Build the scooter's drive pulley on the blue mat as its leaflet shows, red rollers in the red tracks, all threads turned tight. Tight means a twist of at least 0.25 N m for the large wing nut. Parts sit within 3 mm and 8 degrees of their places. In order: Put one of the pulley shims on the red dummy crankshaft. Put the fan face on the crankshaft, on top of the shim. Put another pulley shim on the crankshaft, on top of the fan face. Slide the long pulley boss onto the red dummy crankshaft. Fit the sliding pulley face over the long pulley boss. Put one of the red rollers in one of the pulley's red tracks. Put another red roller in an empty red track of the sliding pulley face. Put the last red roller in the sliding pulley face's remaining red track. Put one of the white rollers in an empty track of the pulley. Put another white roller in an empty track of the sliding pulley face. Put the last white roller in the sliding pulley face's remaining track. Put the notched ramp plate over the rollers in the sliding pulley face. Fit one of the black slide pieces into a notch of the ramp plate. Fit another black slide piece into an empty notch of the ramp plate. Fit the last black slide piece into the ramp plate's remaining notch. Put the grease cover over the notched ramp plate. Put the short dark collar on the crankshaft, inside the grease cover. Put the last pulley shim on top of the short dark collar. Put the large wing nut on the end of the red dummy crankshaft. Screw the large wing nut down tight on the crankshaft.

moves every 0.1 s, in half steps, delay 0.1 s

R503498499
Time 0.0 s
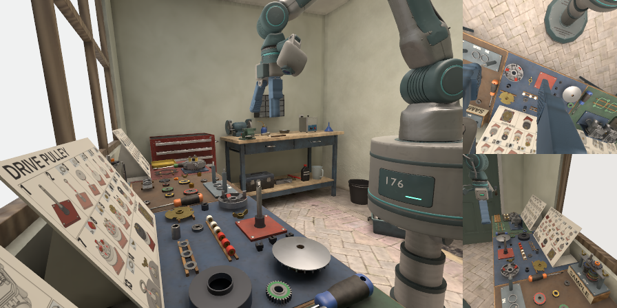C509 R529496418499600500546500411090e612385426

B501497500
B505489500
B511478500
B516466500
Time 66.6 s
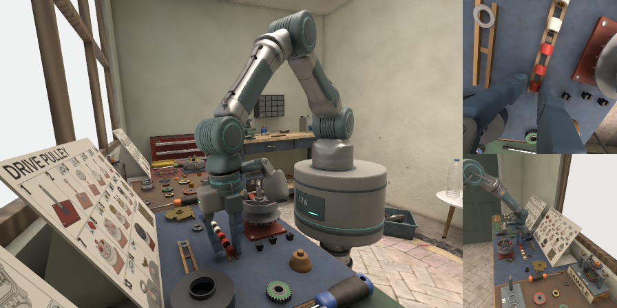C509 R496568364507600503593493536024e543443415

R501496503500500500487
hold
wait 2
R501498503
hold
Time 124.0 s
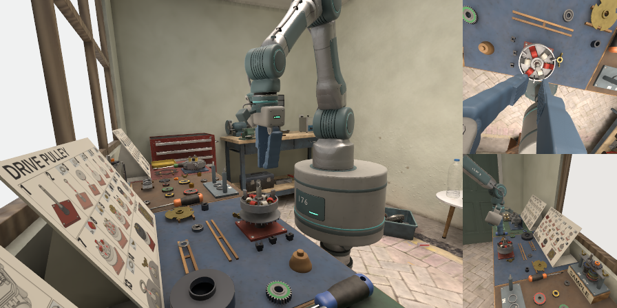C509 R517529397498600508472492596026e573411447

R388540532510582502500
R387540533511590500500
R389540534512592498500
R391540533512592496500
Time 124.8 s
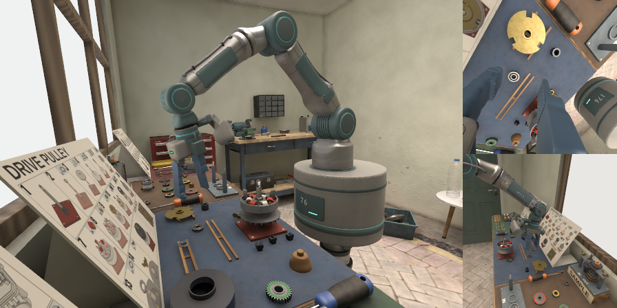C509 R470547409520597514579476556064e529440439

R444518516501534498500
R464512509500520500500
R481504503
hold
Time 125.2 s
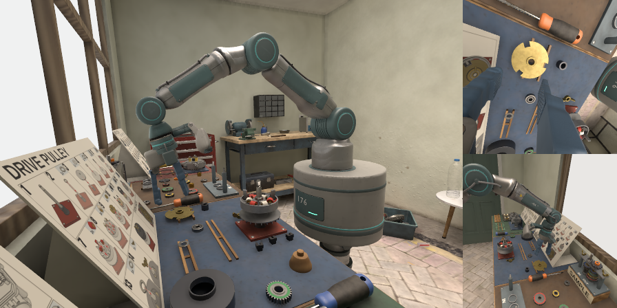C509 R459551412525596510589473536064e522447440

hold
hold
hold
hold
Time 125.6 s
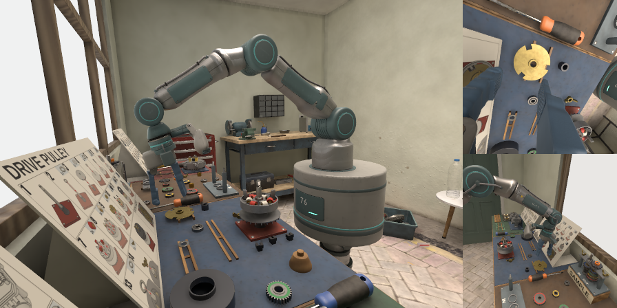C509 R458551412524597510590474536064e521447440

R503498499
hold
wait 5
R502516512
R500534522
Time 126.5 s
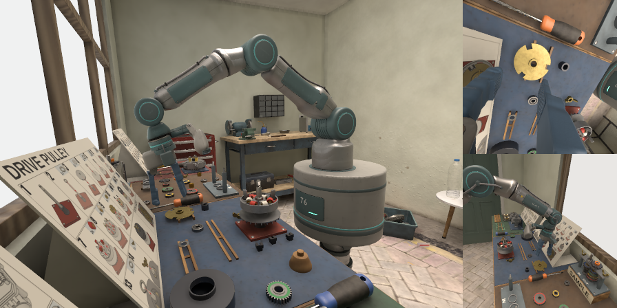C509 R458551412524597510590474536064e521448440

R498550532500502500500
R496550531
R499544523
R501534513
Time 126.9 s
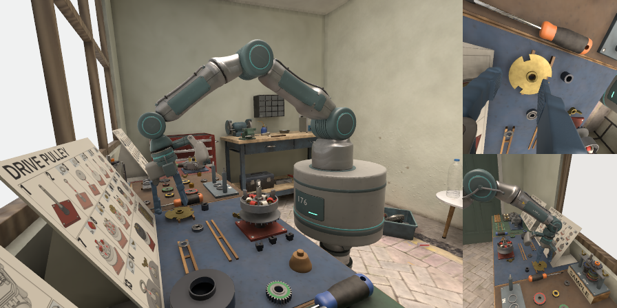C509 R457562418524597509590474535064e518451442

R500524504
R500516500
hold
R501500498
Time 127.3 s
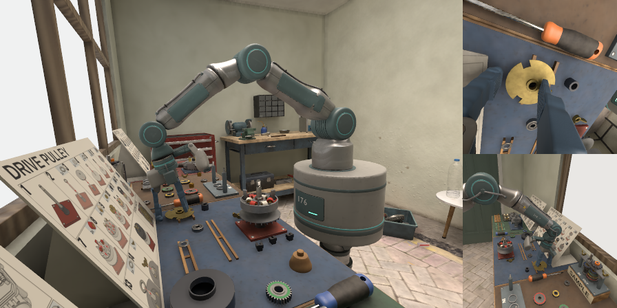C509 R457566418524597509590474535064e517453442

hold
hold
R502498501500500500486
hold
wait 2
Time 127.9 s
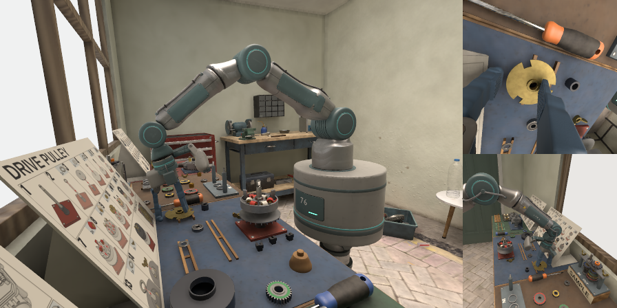C509 R457566418524597509590474535057e517454442

hold
hold
R502498501500500500493
R502498501500500500504
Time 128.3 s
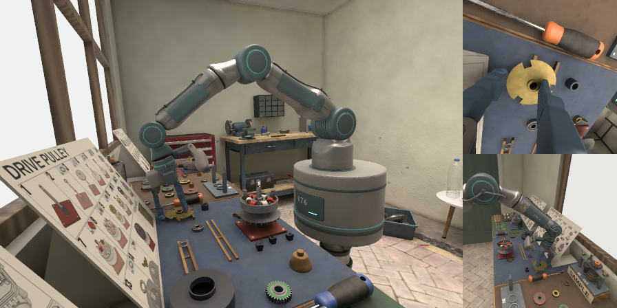C509 R457566418524597510590474535056e516454442

hold
hold
hold
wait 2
R502476501
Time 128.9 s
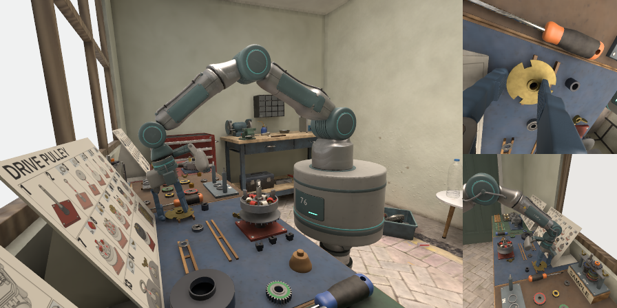C509 R457566418524597510590474535056e516454442

R502450501
R505418498
R513400495
R528388485
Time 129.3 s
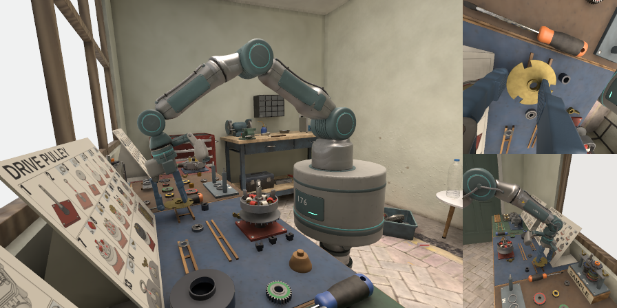C509 R457553418524597509590474535056e521447443

R542392476
R563410463
R580430453
R596454444
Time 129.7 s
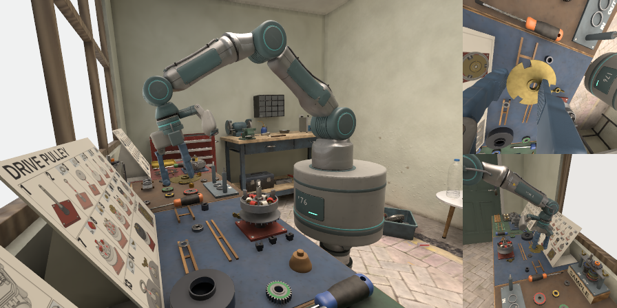C509 R469535411524597509590474535056e533434442

R602472442
R607486440
R605492439498498499500
R607496440
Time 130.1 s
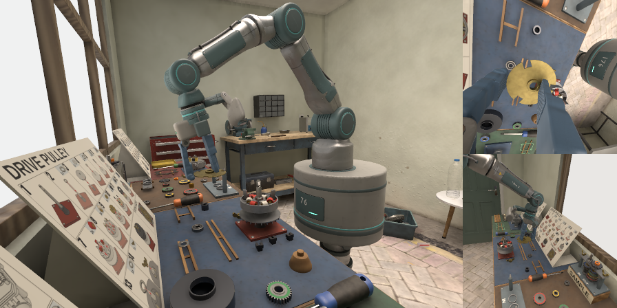C509 R487531401524597510590474535056e542427440

R607496440
R604496441
R596496444
R583498452
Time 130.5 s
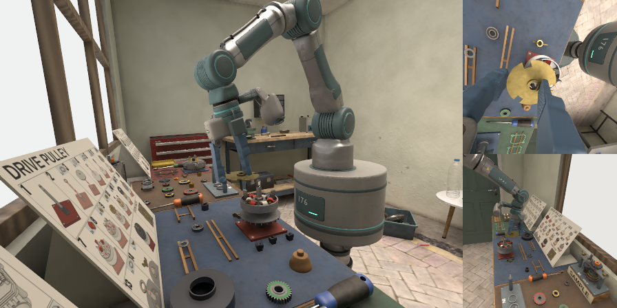C509 R508531389523597510590475536056e554421437

R570498462
R550496473
R533496483
R516496493
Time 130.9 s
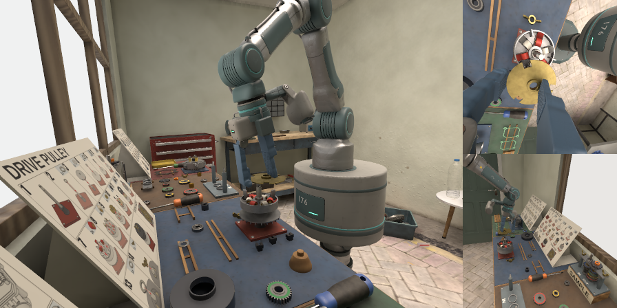C509 R521531381524597509590475536056e561419434

R507498499
hold
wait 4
R500496504
R500496506
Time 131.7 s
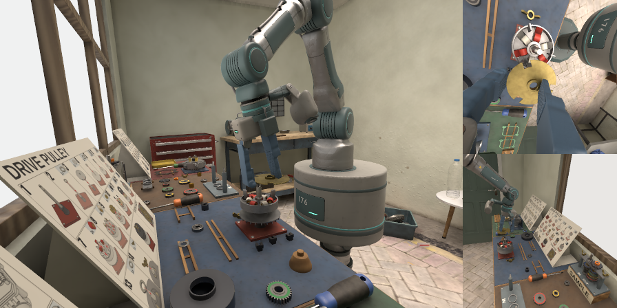C509 R522531380524597509590474536056e562419434

hold
hold
hold
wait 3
R493498523
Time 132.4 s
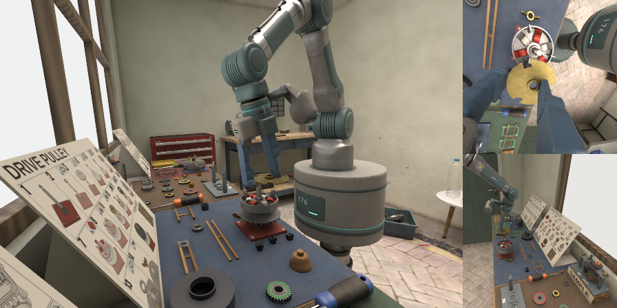C509 R522531381524597509590474536056e562419434

R484502545
R478502560
R478502558
R484506543500500500500
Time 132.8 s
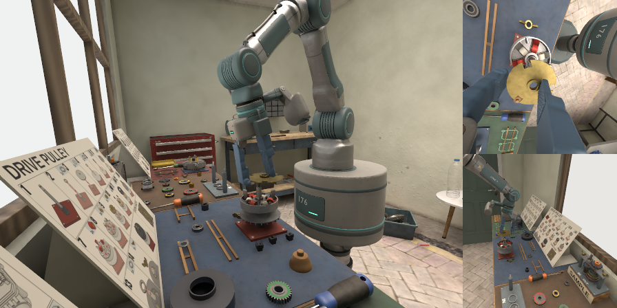C509 R519532388524597509590474536056e561418437

R491514527
R497520512
R500520504
R502522501
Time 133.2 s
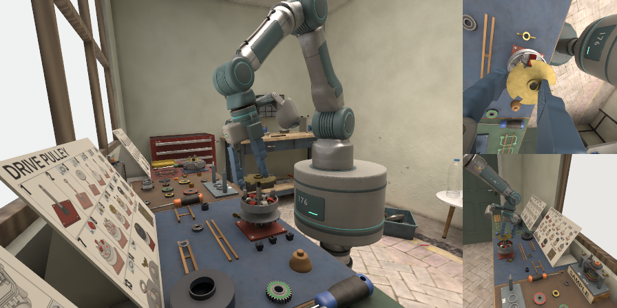C509 R517536394525596509589474536056e559418439

R502524501
R502524501498500506500
R501522503495500511500
R501520503495500513500
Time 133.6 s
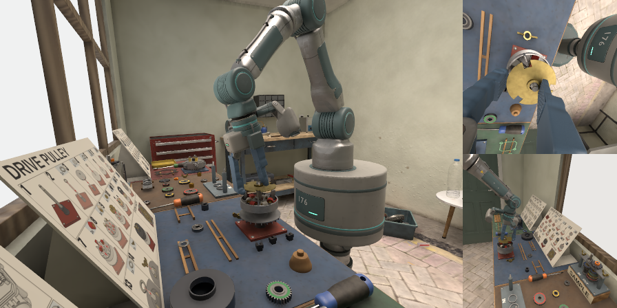C509 R517540393524597509590475536056e558419437

R501520503496500509500
R501518503498500506500
R501514503
hold
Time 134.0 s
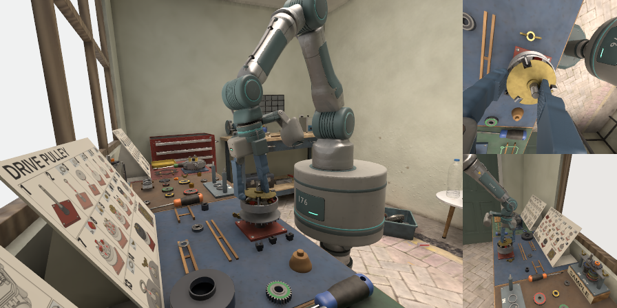C509 R517545393517598506591482537056e559419438

hold
R501500503
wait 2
R501500503501500498510
R501500503501500498507
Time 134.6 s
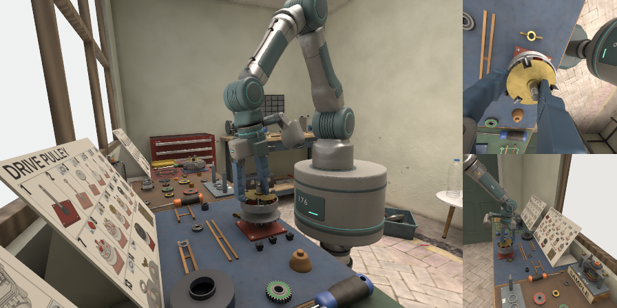C509 R517546393516599506591483537056e559419437

hold
hold
R501494503
R503484503
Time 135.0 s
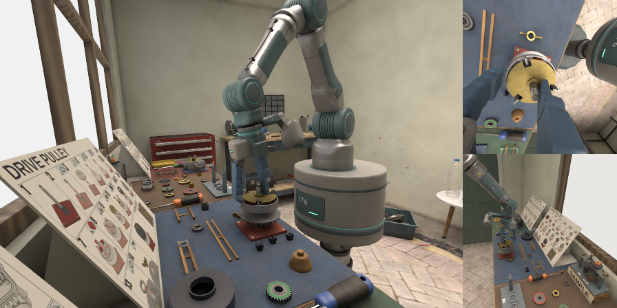C509 R517546393517598506591482537063e558419437

R503464503
R504444502
R502438501
R501448503
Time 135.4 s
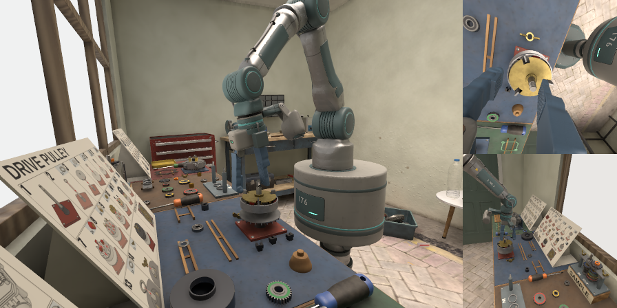C509 R517538394517598506591482537063e561417440

R501468503
R501486503
hold
hold
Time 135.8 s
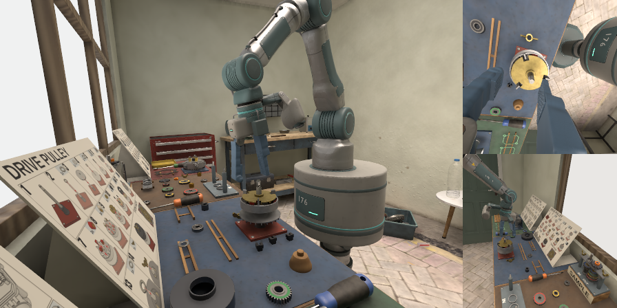C509 R517533394517598506591482537063e564415442

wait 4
R500484494500502500460
R499476482500504500460
R497484455501506498460
R494504430502508496500
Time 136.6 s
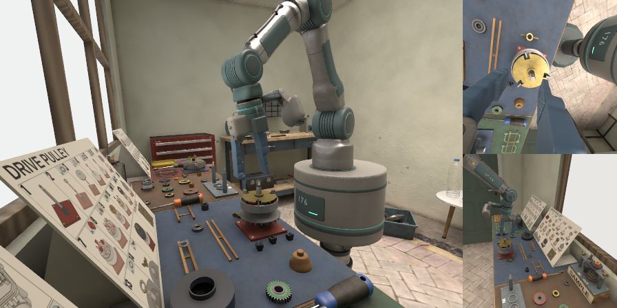C509 R517531392517598506592482536044e564415442

R492526404502512494500
R490542394503516493500
R491564406501518492500
R496582427500518494500
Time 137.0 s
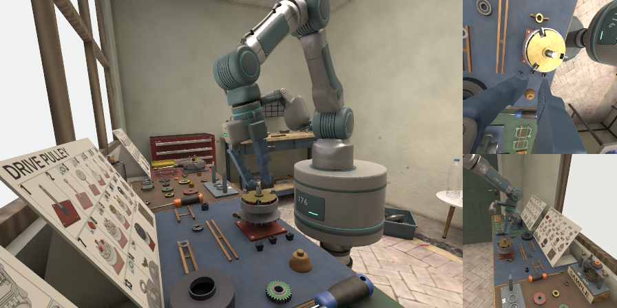C509 R515536372522597507594477526022e555427426

R499588456500514496500
R500580478500512496500
R500560494
R502540501498504499500
